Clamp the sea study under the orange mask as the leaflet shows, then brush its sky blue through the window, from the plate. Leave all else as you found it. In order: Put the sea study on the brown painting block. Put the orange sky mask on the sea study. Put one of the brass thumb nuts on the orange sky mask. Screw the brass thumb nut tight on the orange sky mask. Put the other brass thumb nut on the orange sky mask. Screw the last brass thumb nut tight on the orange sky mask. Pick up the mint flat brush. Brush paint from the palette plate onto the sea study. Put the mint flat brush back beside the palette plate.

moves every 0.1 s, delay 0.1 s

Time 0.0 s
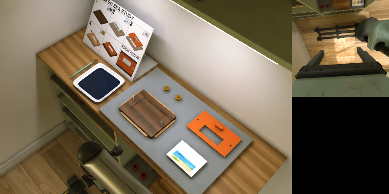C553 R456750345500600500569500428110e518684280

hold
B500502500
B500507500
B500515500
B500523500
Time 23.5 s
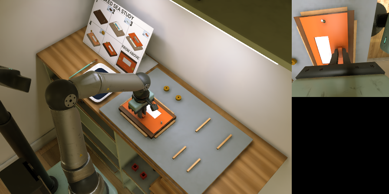C553 R490787443500600500428500431013e430684392

hold
hold
hold
R500490500
R502479501500497500510
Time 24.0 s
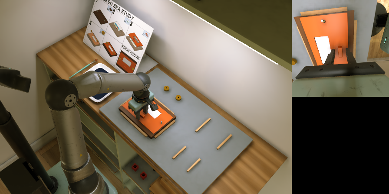C553 R490785443500600500428500431035e430683390

R513478508500483500500
R525483516500468500500
R535491522500457500500
R539497525500450500500
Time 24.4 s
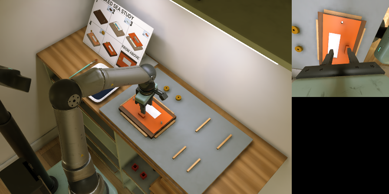C553 R497778448500600500454500411045e433684392

R541501526500448500500
R540501526500448500500e527518533
R540501526500447500500e530519530
R540502526500447500500e533520525
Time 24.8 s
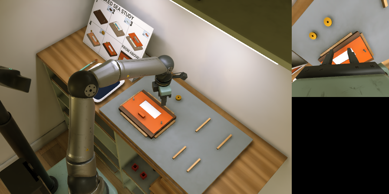C553 R515778459500600500531500405045e443691407

R539501523501450500500
R535502522501454500500
R526508516500466499500
R515513510500480499500
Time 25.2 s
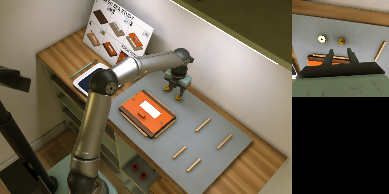C553 R531779469499600500586500449045e458700417

R506510505501491500500
R502506502501497500500
R500503500
hold
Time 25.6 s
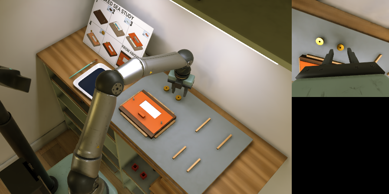C553 R533783471500600500592500461045e463703419

hold
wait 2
R500508500
R500516499
R500518499
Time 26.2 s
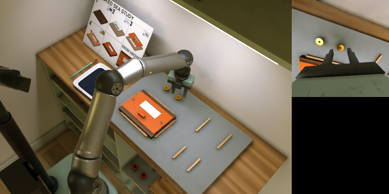C553 R533785471500600500592500460045e463703420

R500516499
R500511500
R500506500
hold
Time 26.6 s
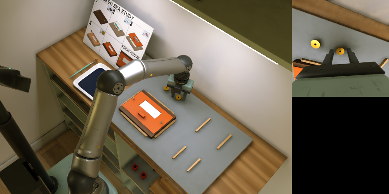C553 R533791471500600500592500460045e464705421

hold
R500500501500500500460
R500500501500500500460
R500500500500500500469
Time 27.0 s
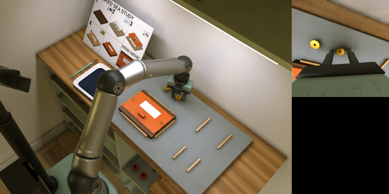C553 R533792471500600500592500460025e464705421

hold
hold
hold
R500489500
R499478498500497500500
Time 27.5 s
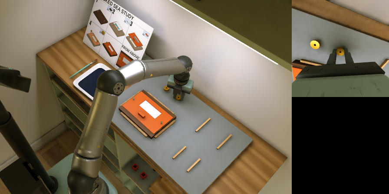C553 R533791471500600500592500460025e464705421

R495472491500484500500e493487487
R491473484500470500500
R487482477500458500500
R485491472500449500500
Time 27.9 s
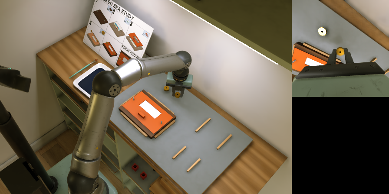C553 R531780466500600500600500491025e461699415

R483496471500446500500
R483497471500446500500
R484498471499446500500
R484497471499446500500e489486472
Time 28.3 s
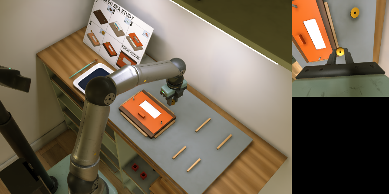C553 R523778453500600500574500567025e459690400

R483497471500446500500e488487472
R483497471500447500500e488488471
R485497471500448500500e488490473
R485499473500450500500
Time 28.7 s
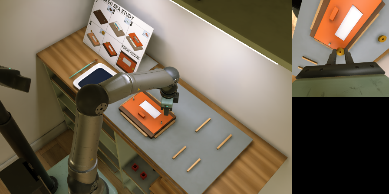C553 R516777440500600500503500600025e454684387

R488504479499461500500
R492509487499474500500
R496509494500487501500
R499505498
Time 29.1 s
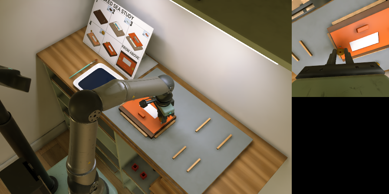C553 R512780432500600500453500588025e450681379

R500503500500500500500
hold
hold
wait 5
R500502501
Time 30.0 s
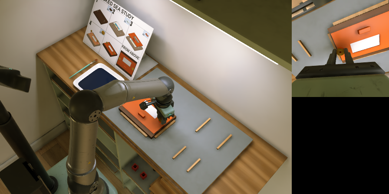C553 R512781432500600500452500588025e450682379

R500504501
R500504500
R500504500
R500505500
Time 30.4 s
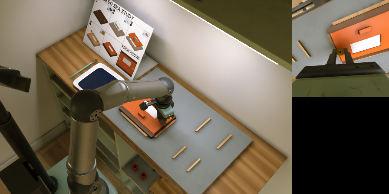C553 R512782432500600500452500588025e451682380

R500505500
R500505500
R500505500
R500505500
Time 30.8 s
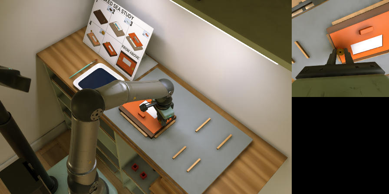C553 R512784433500600500452500588025e451682381

R500503500
R500502500
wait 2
R500502500500523500500
R500502500500546500500
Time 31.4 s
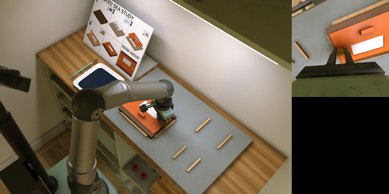C553 R512785433500600500452500588025e452682381

R500502500500554500500
R500502500500555500500
R500502500500556500500
R500502500500556500500
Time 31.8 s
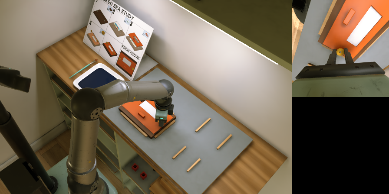C553 R512785432500600500534500594025e451682382

R500502500500556500500
R500502500500556500500
R500502500500556500500
R500502500500556500500
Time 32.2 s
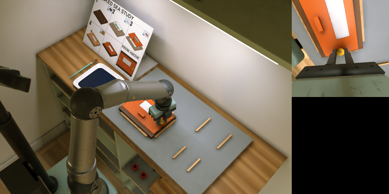C553 R512785432500600500588500547025e450682383

R500502500500555500500e496501506
R500502500500556500500
R500502500500556500500
R500502500500556500500
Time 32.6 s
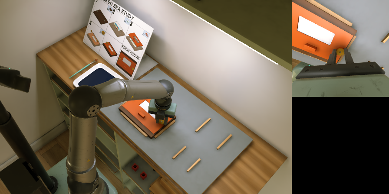C553 R512785432500600500594500466025e449682385

R500502500500556500500
R500502500500555500500
R501502500500555500500
R501502500500556500500
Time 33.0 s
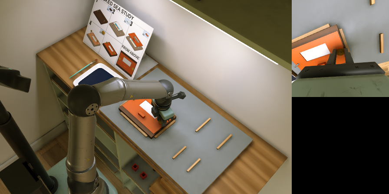C553 R512785432500600500528500404025e447683386

R501502500500556500500e494502508
R500502500500556500500
R500502500500556500500
R501502500500556500500
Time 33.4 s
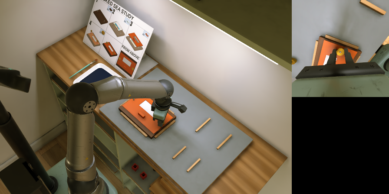C553 R512785433500600500456500410025e446683388

R501502500500555500500
R500502500500555500500
R500502500500556500500e492503512
R500502500500556500500
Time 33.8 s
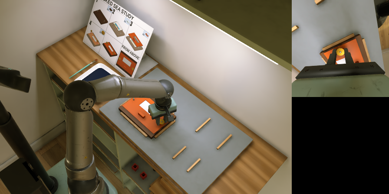C553 R512785433500600500404500472025e444684391

R500502500500555500500
R500502500500552500500
R500502500500533500500
R500502500500512500500
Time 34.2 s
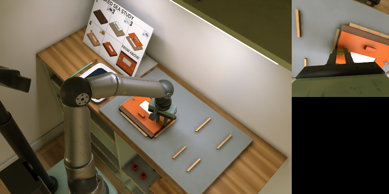C553 R512785433500600500413500550025e440685396

hold
hold
R500500500
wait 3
R500500500500500500510
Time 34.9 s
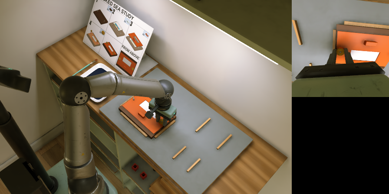C553 R512785433500600500419500559025e439686397

R500500500500500500509
hold
hold
R500500500500491500500
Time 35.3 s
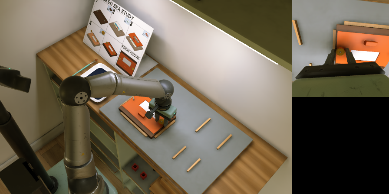C553 R512785433500600500419500559034e439686397

R500501500500470500500
R501502499500452500500
R501501499500446500500
R500500500500445500500
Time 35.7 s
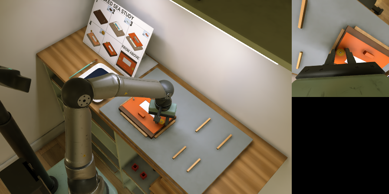C553 R512786432500600500401500511034e442685394

R500499500500444500500
R500500500500445500500
R500500500500445500500
R500500500500445500500
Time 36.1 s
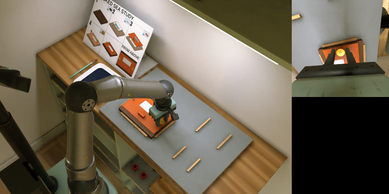C553 R512786432500600500433500426034e446683389

R500500500500445500500
R500500500500444500500
R500500500500444500500
R500500500500445500500
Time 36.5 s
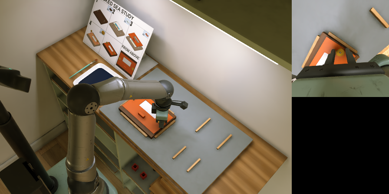C553 R512786432500600500501500400034e447683387

R500500500500444500500
R500500500500444500500
R500500501500445500500
R500500500500445500500
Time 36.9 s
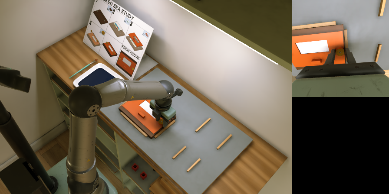C553 R512786432500600500575500434034e449683385

R500500500500445500500e501500500
R500500500500444500500
R500500501499444500500
R500500499500445500500
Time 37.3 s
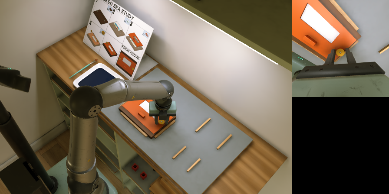C553 R512786433500600500599500513034e450682384

R500500500500445500500
R500500500500444500500
R500500500500444500500
R500500499500444500500
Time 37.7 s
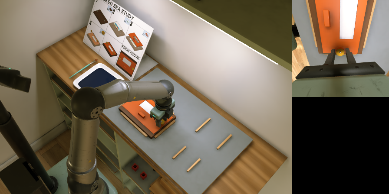C553 R512786432500600500547500588034e451682382

R500500500500445500500
R500500501500453500466
R500500500501475500500
hold
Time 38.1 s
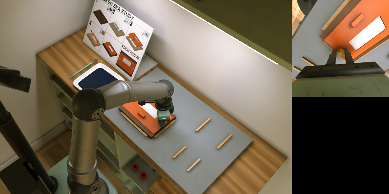C553 R512786433500600500486500599026e452682382

R500500500500500500500
R500500500500509500500
R500500500500530500500
R500500500500548500500
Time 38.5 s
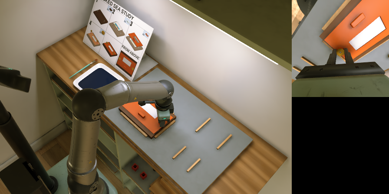C553 R512786432500600500496500600025e452682381

R500500500500555500500
R500500500500556500500e496501505
R500500500500556500500
R500500500500555500500
